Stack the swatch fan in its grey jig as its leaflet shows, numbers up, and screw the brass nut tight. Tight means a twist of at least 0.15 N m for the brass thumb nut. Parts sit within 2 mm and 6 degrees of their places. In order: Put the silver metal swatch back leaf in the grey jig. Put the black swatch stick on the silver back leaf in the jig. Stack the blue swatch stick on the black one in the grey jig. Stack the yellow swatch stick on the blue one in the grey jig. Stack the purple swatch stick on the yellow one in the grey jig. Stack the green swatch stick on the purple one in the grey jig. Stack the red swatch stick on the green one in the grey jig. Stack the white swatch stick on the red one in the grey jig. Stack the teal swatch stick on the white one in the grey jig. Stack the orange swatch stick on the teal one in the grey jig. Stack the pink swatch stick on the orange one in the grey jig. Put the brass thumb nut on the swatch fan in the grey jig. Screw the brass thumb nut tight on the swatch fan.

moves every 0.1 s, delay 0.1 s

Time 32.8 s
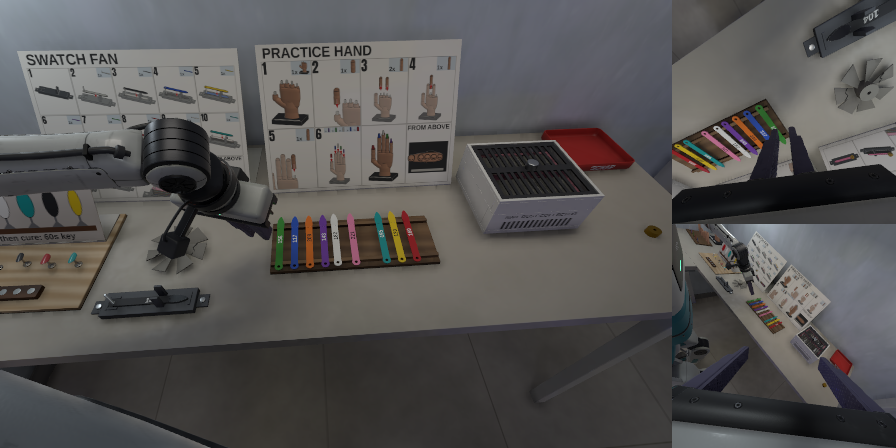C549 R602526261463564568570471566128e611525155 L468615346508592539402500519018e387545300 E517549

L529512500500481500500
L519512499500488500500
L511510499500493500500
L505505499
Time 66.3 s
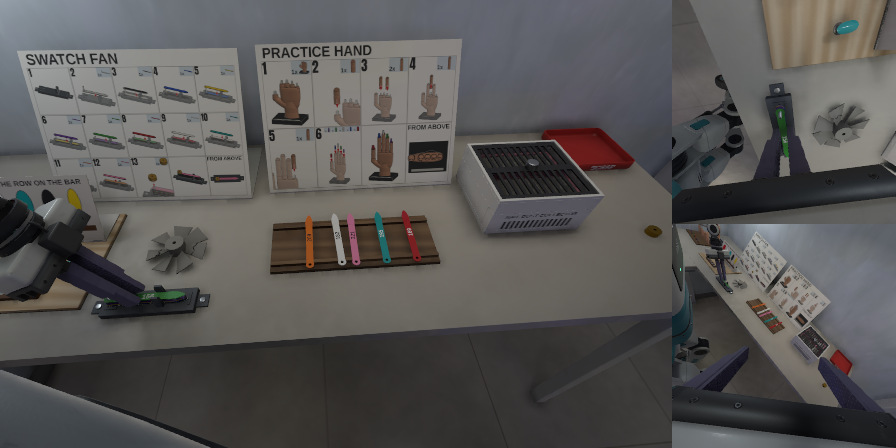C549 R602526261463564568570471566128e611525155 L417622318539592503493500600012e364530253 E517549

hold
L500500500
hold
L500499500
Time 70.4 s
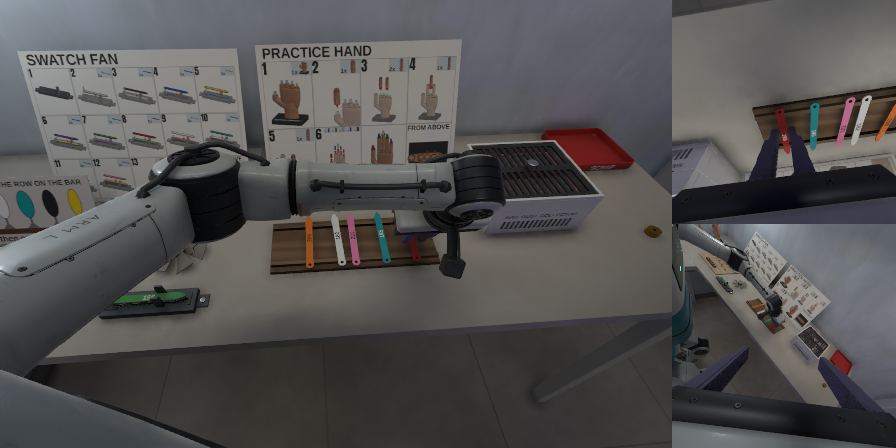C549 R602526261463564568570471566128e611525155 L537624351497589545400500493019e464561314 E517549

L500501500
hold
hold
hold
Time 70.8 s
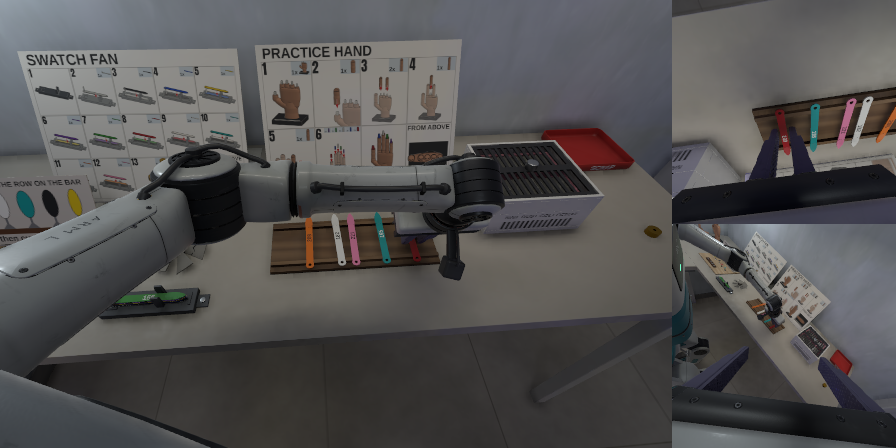C549 R602526261463564568570471566128e611525155 L537625351497589545400500493012e464561314 E517549

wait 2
L500496500
L500492500
L497490500
L492489500500502500500
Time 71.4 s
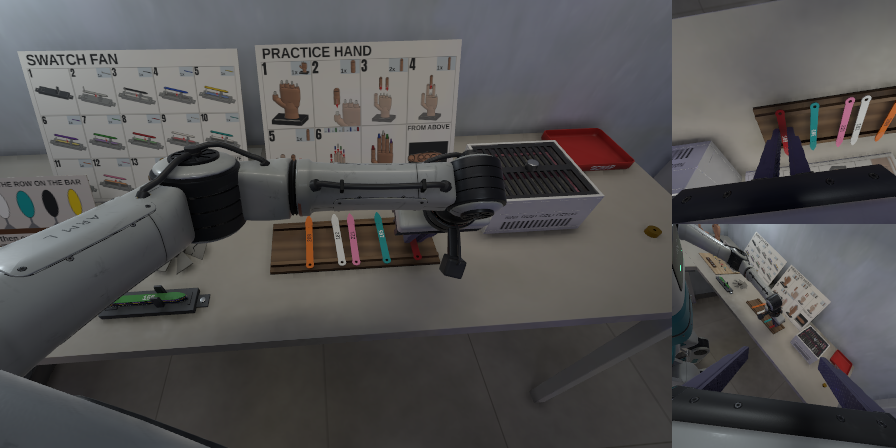C549 R602526261463564568570471566128e611525155 L537623351497589545400500493012e464561314 E517549

L483488500500506500500
L474487500500510500500
L462488499500513500500
L453488497500517500500e435492507
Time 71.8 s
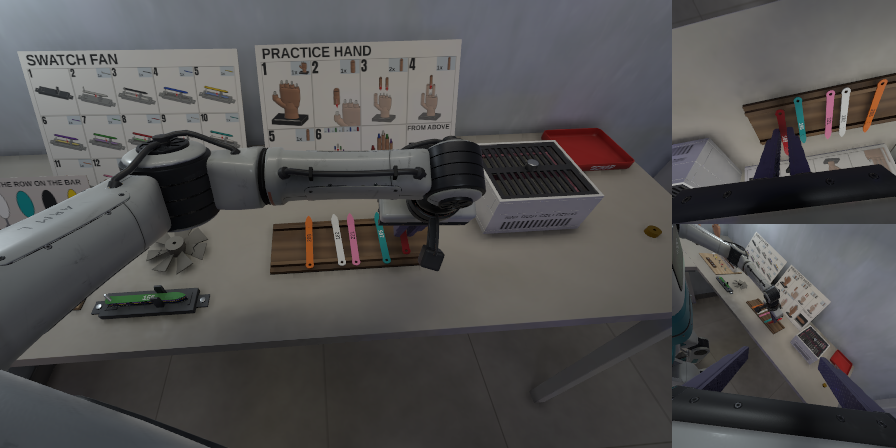C549 R602526261463564568570471566128e611525155 L530618351501589546400500502012e454559317 E517549

L445490495499520500500e424489501
L439491493499522501500e417488491
L436492491500523501500e415486480
L436493489500524501500
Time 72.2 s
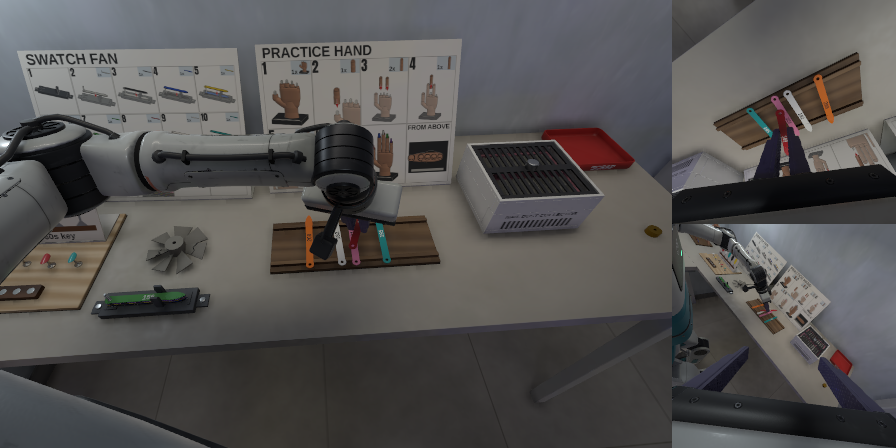C549 R602526261463563568570471566128e611525155 L507613349514589544405500530012e422555317 E517549

L436495486499524501500
L436496485499524500500
L437497483499524500500
L437498481499524500500
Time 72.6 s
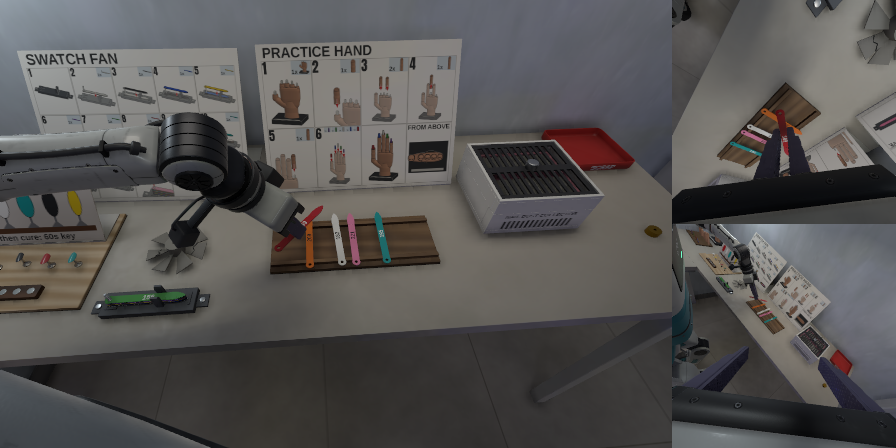C549 R602526261463563568570471566128e611525155 L479610343529589536422500562012e387547299 E517549

L437499479500524501500
L437500477500524501500
L438501476500524500500
L439503475500524500500
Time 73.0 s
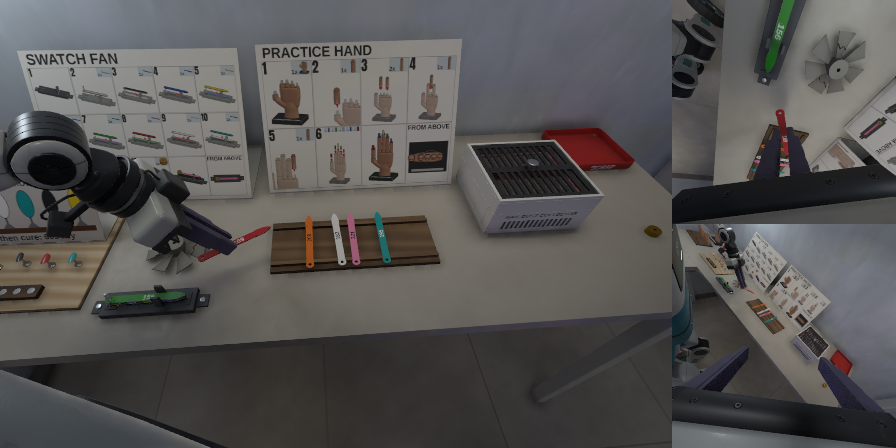C549 R602526261463563568570471566128e611525155 L451609334539589524449500586012e368537271 E517549

L444505474500522501500e493488461
L451507475499520501500
L461509480499517500500
L470510484500513500500
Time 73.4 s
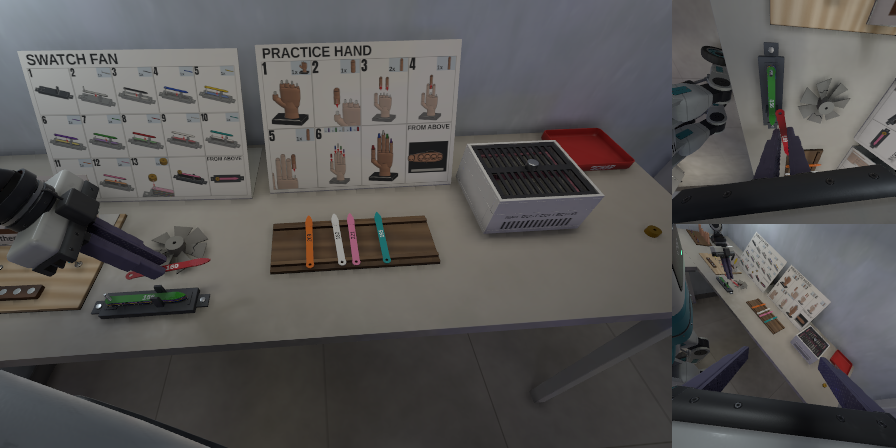C549 R602526261463564568570471566128e611525155 L427611323545589510479500598012e364530253 E517549

L481511489500508501500
L489510493500504501500
L495506498
hold
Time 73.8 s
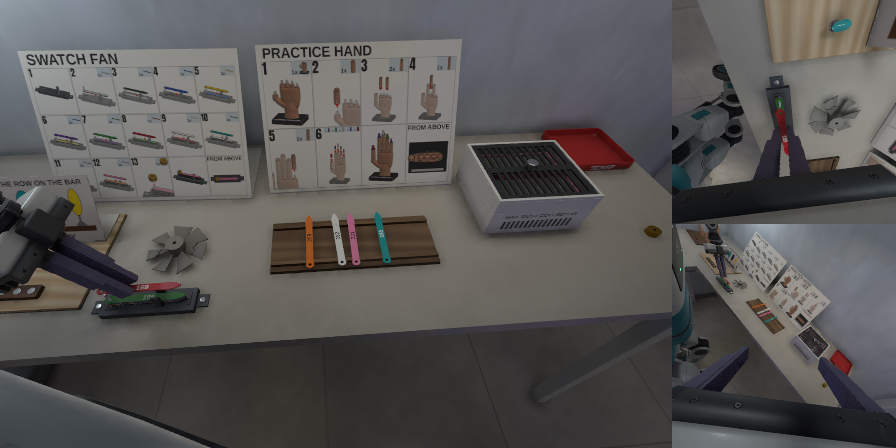C549 R602526261463564568570471566128e611525155 L418616318546589504492500600012e363529249 E517549

hold
hold
L501503500
L501505500500501500500
L501505500
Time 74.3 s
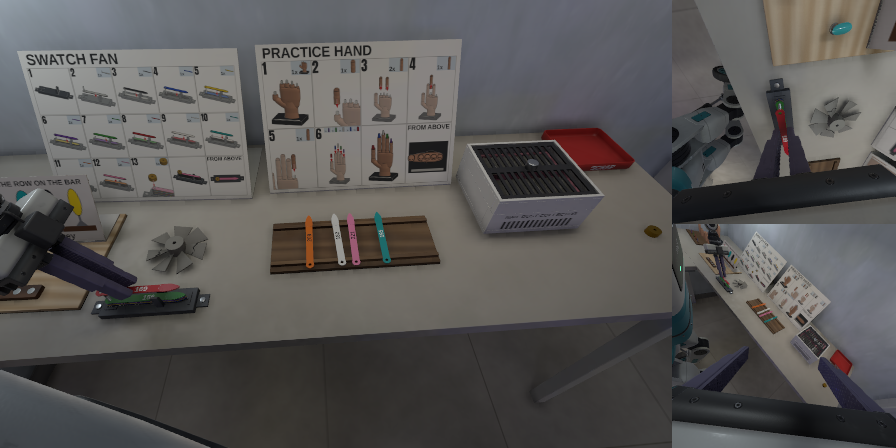C549 R602526261463564568570471566128e611525155 L417617318545589504492500600012e363529249 E517549

L500504500
L500504500
L500504500
hold
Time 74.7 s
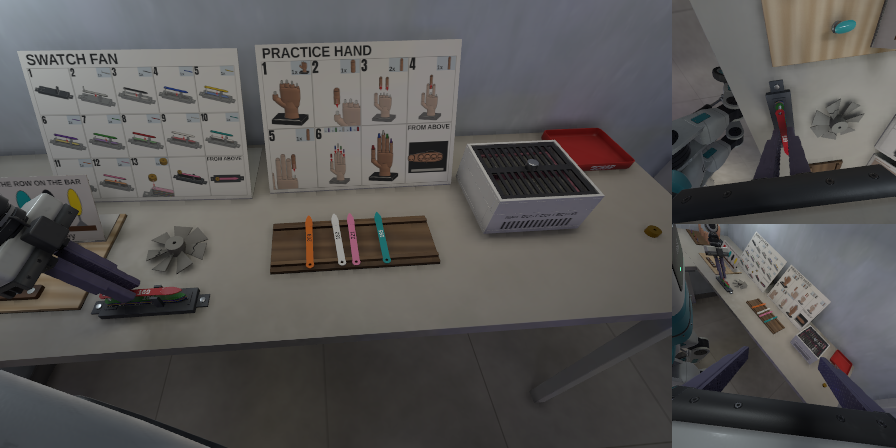C549 R602526261463564568570471566128e611525155 L417619318546589503493500600012e363530250 E517549

L499501500
hold
hold
L500503500
L500506500
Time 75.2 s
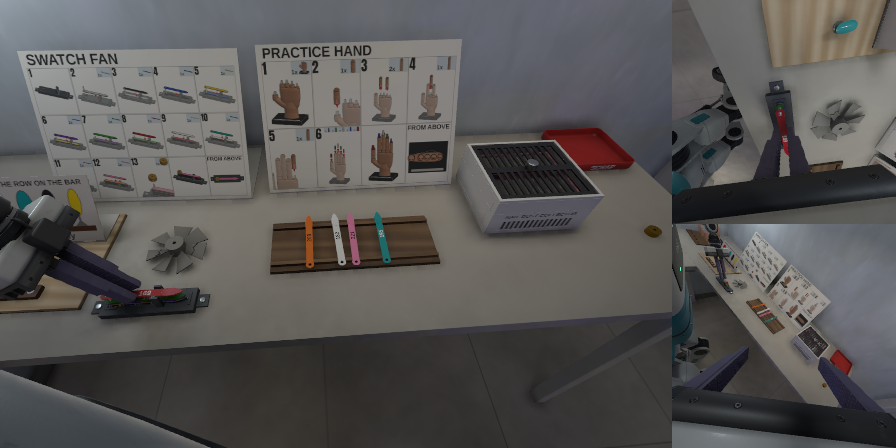C549 R602526261463564568570471566128e611525155 L417619318546589504493500600012e363530251 E517549

L500506500
L500505500500500500506
hold
hold
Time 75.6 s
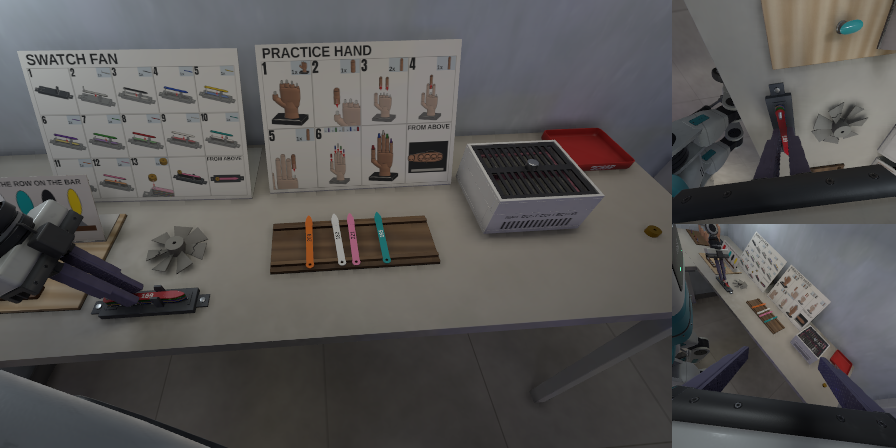C549 R602526261463564568570471566128e611525155 L417622318546589503493500600012e363530252 E517549

hold
L500499500
L500494500
L500489500
